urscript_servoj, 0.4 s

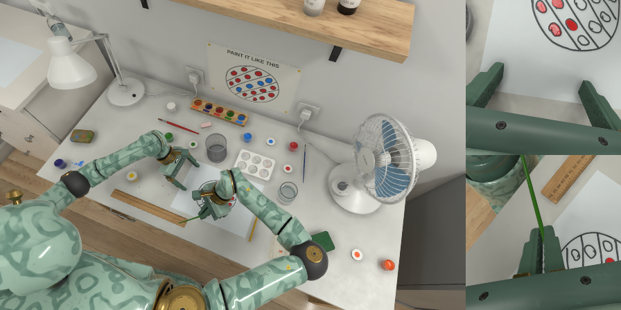R joints 92 60 -88 119 -95 90 -105, 394 -182 806, -35 41 -84, 75 66 0, 5. L joints 70 5 -56 78 100 -99 -14, 536 -87 766, -11 -54 -84, -98 20 0, 96. Torso joints 179. Base. Camera 192 -323 1700, 45 9 -89, 22 -98 1
servoj([1.6100, 1.0541, -1.5299, 2.0756, -1.6644, 1.5744, -1.8245]) # right
rq_move(244) # right
servoj([1.2170, 0.0893, -0.9833, 1.3661, 1.7472, -1.7217, -0.2501]) # left
rq_move(32) # left
set_torso([0.179])
set_base([0.000, 0.000, 0.0000])

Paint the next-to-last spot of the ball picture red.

servoj([1.6310, 1.0327, -1.5518, 2.0563, -1.6513, 1.5638, -1.8212]) # right
rq_move(254) # right
servoj([1.2129, 0.0867, -0.9873, 1.3563, 1.7388, -1.7205, -0.2554]) # left
set_base([0.000, 0.000, -0.0004])
